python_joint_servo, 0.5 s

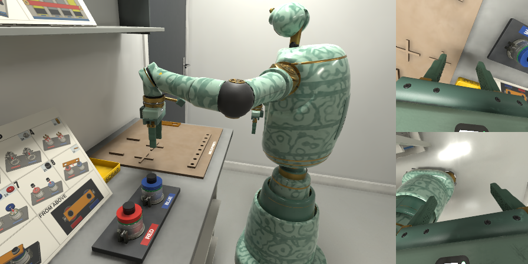R joints -7 14 5 135 123 163 98, 286 -295 768, 0 -1 -100, 28 -96 1, 110. L joints 127 88 -115 103 129 -113 -105, 402 506 973, -1 0 -100, -39 92 0, 62. Torso joints 286. Base. Camera -87 1119 1331, 43 -81 -39, -88 -48 3
right.servo_j([-0.131, 0.241, 0.088, 2.358, 2.149, 2.841, 1.706])
right.gripper.move(0.110)
left.servo_j([2.222, 1.536, -2.015, 1.804, 2.244, -1.973, -1.833])
left.gripper.move(0.062)
torso.move(0.286)
base.move(0.000, 0.000, 0.000)

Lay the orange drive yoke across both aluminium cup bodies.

right.servo_j([-0.132, 0.241, 0.089, 2.359, 2.151, 2.840, 1.707])
left.servo_j([2.217, 1.188, -2.128, 1.772, 2.256, -1.731, -1.718])
